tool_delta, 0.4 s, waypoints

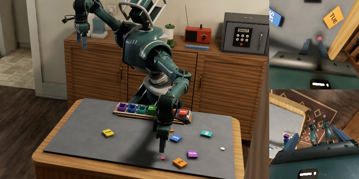R -272 609 1863, 0 100 0, -38 0 92, 110. L 138 846 1240, -2 100 1, -21 1 -98, 30. Base. Camera 905, 1 43 90, 100 -3 0

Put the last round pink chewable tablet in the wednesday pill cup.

R500500500500500500500 L508520515500501500500 B500500500
